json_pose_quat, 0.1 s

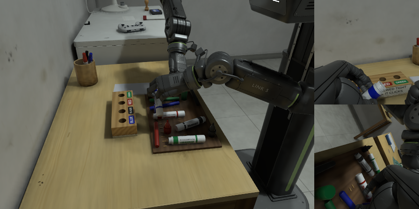R 394 17 820, 32 4 -95, -14 99 0, 11, tips 13 23 105, 13 56 105, 5 37 63, -8 34 55, -18 33 50. L 462 80 849, 30 -56 -77, -95 -20 -22, 16, tips 12 -25 105, 20 -53 105, 6 -54 105, -8 -34 49, -18 -34 44. Base. Camera 554 682 1195, -13 -83 -54, -99 16 -1
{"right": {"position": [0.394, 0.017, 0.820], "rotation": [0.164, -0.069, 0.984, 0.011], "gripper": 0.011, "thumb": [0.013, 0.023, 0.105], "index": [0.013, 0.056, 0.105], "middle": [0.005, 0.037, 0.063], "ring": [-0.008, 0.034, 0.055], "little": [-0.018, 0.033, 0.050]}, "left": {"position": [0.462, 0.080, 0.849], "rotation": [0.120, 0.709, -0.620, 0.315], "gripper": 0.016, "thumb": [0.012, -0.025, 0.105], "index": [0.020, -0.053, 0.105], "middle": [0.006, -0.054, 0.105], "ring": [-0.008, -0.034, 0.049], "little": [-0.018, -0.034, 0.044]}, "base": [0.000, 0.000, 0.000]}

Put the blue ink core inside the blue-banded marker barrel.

{"right": {"position": [0.390, 0.022, 0.811], "rotation": [0.172, -0.071, 0.982, 0.014], "thumb": [0.013, 0.022, 0.105], "index": [0.013, 0.056, 0.106]}, "left": {"position": [0.522, 0.106, 0.868], "rotation": [0.234, 0.660, -0.575, 0.423], "gripper": 0.001, "thumb": [0.014, -0.036, 0.101], "index": [0.019, -0.047, 0.104], "middle": [0.005, -0.049, 0.104], "ring": [-0.008, -0.034, 0.048], "little": [-0.018, -0.034, 0.043]}}
